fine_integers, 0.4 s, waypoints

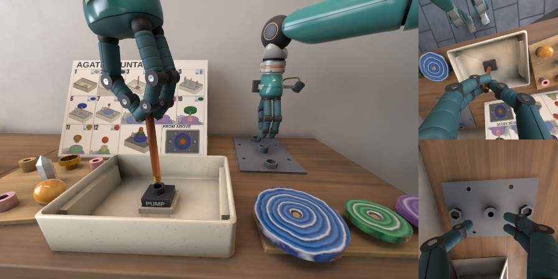R 612 -238 75, 1 0 -100, -98 21 -1, 54, tips 0 -36 145, 12 35 146, -12 35 146. L 423 42 171, 0 -7 -100, 46 89 -6, 0, tips 0 8 145, 12 -3 144, -12 -13 147. Base. Head -9 21. Camera 195 -14 209, 93 -14 -35, -15 -99 0
61213,-23820,7529,-19732,24322,-117,5365,0,-3608,14502,1152,3466,14636,-1151,3467,14636,42310,4174,17093,7375,30387,-1012,0,0,849,14486,1152,-290,14409,-1151,-1271,14697,0,0,0,-1487,3584

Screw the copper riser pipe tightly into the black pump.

61215,-23814,7524,-19726,24328,-112,5369,0,-3579,14499,1151,3504,14641,-1152,3505,14641,42408,4330,16543,7363,30301,-1005,0,0,249,14286,1151,-258,14347,-1152,-221,14311,4,-1,0,-1489,3578
